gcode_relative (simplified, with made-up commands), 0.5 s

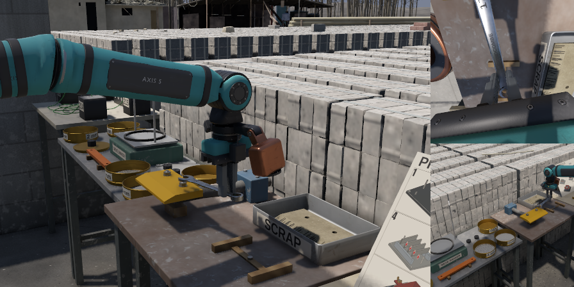R 706 93 134, 0 -1 -100, 96 27 -1, 16. Camera 252 -833 511, 40 88 -25, 91 -42 -1

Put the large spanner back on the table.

G91 G1 X9.1 Y33.3 Z-2.4 A0.5 B-0.1 C39.2 S0.0
